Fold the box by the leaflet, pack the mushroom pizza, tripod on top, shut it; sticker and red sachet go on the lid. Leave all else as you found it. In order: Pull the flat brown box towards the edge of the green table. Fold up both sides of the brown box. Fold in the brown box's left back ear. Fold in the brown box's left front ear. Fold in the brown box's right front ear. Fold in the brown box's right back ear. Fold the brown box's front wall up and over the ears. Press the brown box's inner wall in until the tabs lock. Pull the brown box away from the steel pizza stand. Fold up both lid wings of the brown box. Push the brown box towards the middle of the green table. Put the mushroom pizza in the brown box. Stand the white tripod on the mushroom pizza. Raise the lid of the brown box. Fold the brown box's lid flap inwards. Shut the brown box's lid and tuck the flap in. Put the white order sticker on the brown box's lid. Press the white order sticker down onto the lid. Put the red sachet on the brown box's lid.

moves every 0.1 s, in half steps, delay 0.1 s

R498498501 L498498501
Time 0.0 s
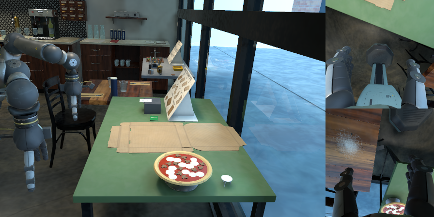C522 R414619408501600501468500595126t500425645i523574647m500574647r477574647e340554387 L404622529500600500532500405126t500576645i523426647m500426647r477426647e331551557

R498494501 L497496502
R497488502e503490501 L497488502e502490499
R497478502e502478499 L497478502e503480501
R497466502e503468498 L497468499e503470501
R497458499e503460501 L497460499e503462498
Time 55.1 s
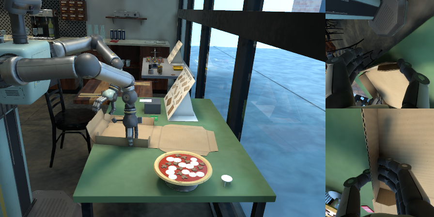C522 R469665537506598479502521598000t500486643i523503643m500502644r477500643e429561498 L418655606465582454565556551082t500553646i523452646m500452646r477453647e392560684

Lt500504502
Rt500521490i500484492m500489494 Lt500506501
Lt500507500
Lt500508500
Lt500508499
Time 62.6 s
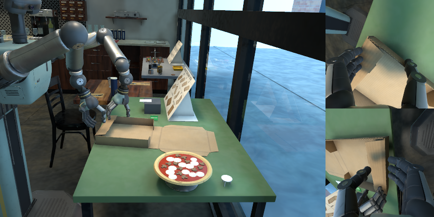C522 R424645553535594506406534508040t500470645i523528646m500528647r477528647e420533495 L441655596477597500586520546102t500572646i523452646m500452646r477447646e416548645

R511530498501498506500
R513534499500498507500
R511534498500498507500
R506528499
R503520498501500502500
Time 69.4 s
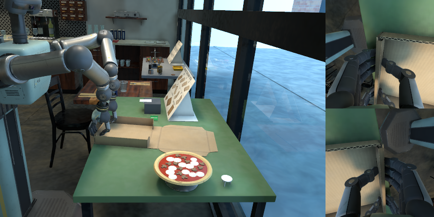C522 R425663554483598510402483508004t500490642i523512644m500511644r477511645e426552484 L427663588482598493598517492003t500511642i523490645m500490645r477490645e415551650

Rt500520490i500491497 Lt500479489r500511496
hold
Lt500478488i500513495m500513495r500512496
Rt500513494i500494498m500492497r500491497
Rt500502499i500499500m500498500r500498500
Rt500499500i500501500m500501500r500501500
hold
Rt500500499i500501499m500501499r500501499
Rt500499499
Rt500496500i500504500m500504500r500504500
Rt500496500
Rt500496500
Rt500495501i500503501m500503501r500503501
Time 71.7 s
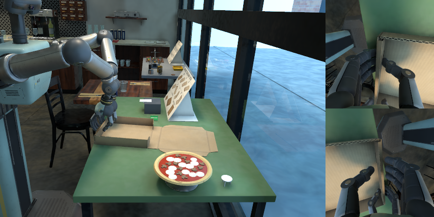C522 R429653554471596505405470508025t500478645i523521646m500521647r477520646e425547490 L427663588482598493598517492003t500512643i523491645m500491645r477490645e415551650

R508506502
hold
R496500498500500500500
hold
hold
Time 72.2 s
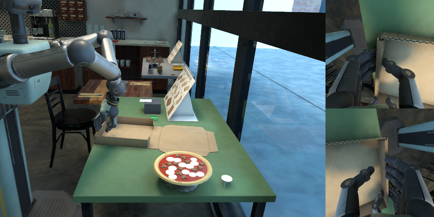C522 R431654554466594503406466508025t500478645i523521646m500521647r477521646e426548493 L427663588482598493598517492003t500512643i523491645m500491645r477490645e415551650

R499500498
hold
R499504498
R497508499499498498500
R497516499r500500501
R496524498
R496530498
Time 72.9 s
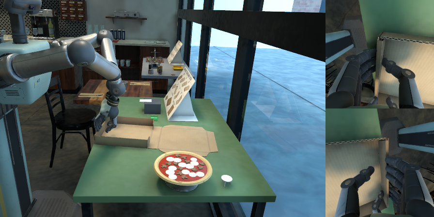C522 R431655554466594503406465507026t500478645i523522646m500522646r477522646e426548493 L427663588482598493598517492003t500512643i523491645m500491645r477491645e415551650

R496534498
Rm500498501
Rr500497502
Ri500497501
Ri500496501m500496501
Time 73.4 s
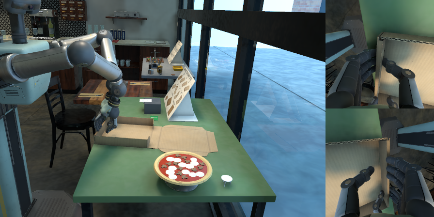C522 R432655554464593503407464507028t500478645i523523646m500523646r477523646e426549493 L427663588482598493598517492003t500512643i523491645m500491645r477491645e415551650

Rt500496500i500499501m500499501r500499502 Lt500482491i500510495m500509496r500509496
R496534498t500493500i500504501m500503501r500504502 Lt500494498i500504499m500503499r500503499
R501534497t500490500i500508501m500508501r500509502 Lt500501500i500499500m500499500r500499500
R501534497t500489500i500512501m500512501r500513502
R497528499t500488500i500515500m500515500r500515501 Li500499500m500499500r500499500
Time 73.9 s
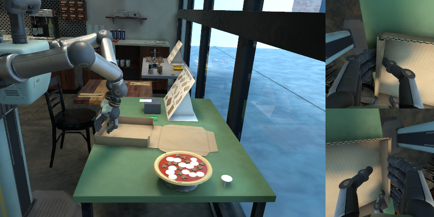C522 R433655554464593504407463507041t500471645i523530647m500530647r477530647e427549494 L427663588482598493598517492007t500514644i523490645m500489645r477489645e415551650

R496506498t500489500i500515500m500514500r500515500 Lt500500499
R498470497499502494500i500511500m500511500r500511500 L499498498t500502500i500498500m500498500r500498500
R499442487499514494500i500504500m500504500r500505500 L497498490499500503500t500504500i500497500m500497500r500497500
R501430474500528493500i500497500m500497500r500497500 L494500478501500506500
R502446455502546492500i500495500m500495500r500494500e475478408 L494502462502500511500i500496500m500497500r500496500
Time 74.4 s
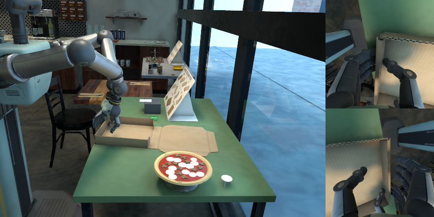C522 R434649552467594505407466514068t500459645i523545647m500545647r477546647e424544486 L427663587481598492598519492012t500517643i523487645m500487645r477486646e416551648

R503466441503560494500r500495499e468496389 L494504450501500513500t500502501i500496501m500496501
R503472434503568494500i500497500e460508382 L496504445502500515500t500502501i500496501r500497501
R501474433502568492500e452512385 L495504447502500515500m500497501r500497501
R498480448501554495500m500499500e457510414 L495502459500500512500
R494484466501538497500 L496502472500500507500i500499500
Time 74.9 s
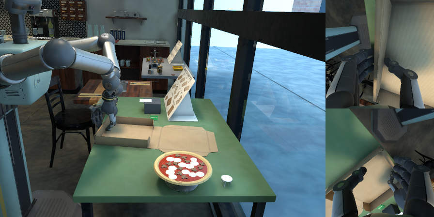C522 R435639536482596523428471563065t500459645i523540647m500541647r477540646e413545456 L426664574468595494595532493019t500519644i523482646m500482646r477482646e421555634

R496492486501520497500 L497502488500500504500t500502501i500499500m500499500
R499498498499506498500
hold
Lt500503501
R498498501500500500500 L497502502t500501501i500501500m500502500r500502500
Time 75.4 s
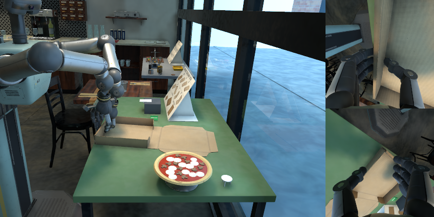C522 R435638533486596525436472572064t500459645i523540647m500540647r477540646e410545452 L426664571465594494594534493019t500518644i523481646m500481646r477481647e421556632

R503498498502506499500 Lt500497501i500505500m500505500r500505500
R514498496503512498500
R527498494506518499500 Lt500497501i500505500m500505500r500505500
R536498491508526498500 Lt500496500i500505500m500505500r500505500
R541498490509532495500 Lt500498500i500501500m500501500r500501500
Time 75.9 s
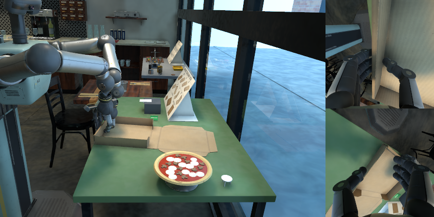C522 R440638531490595530444470577064t500459645i523540647m500540647r477540646e408548448 L426664571465594494594534493010t500515645i523486646m500486647r477486647e421556632

R543496491510532494500 L497500502t500488495i500506498m500506498r500506498
R545498490509532495500 L491500501500498500500t500480489i500510495m500511495r500511495
R545500490510530497500e493512488 L481500499t500479489i500511495m500511495r500512495
R551500492509524495500 L462498494500498500500t500481491m500511496
R553502495508516493500 L439498491500496500500t500482492i500509497
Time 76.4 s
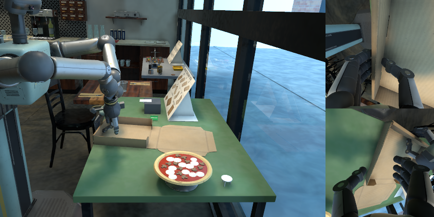C522 R453638528503592539468464587064t500459645i523540647m500540647r477540646e405552443 L423665570465594494594534494004t500511643i523489645m500489646r477488646e421556633

R554504497506512494500 L423500487500494500500e499506514
R554506497505510497500 L415500484500492500500m500510496e500506507
R556506498507510496500 L409498483500492500500t500484492
R555506496506510494500 L412498484498494501500t500485492m500509496r500510496
R555506496506510494500 L412500484498494501500t500486493i500508497r500509497
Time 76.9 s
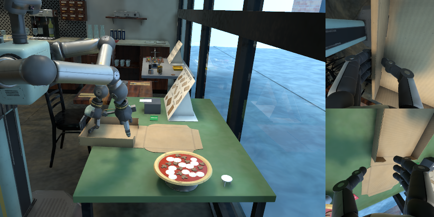C522 R469639527511589544476459588064t500459645i523540647m500540647r477540646e408556445 L401665566466594492594534499004t500511644i523489646m500489646r477489646e421559635

R555506496506510494500 L409500483500494500500m500508497
R554506497506510494500 L414498483500494500500t500486494i500507497
R549504497505508497500e514506517 L422498485498494501500t500487494e505512476
R536504498503506498500 L438500489498494501500r500508497
R522500501502504496500 L460500495
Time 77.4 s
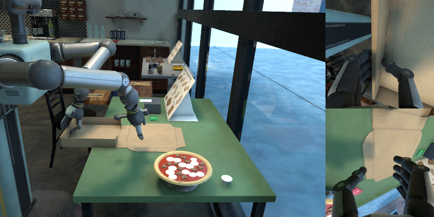C522 R484641525518586548482455588064t500459645i523540647m500540647r477540646e412558449 L379664561467594490594534505005t500512644i523489646m500489646r477488646e423563630

R510500501 L480500498
L493498500
hold
hold
hold
Lt500488495i500506498m500507497
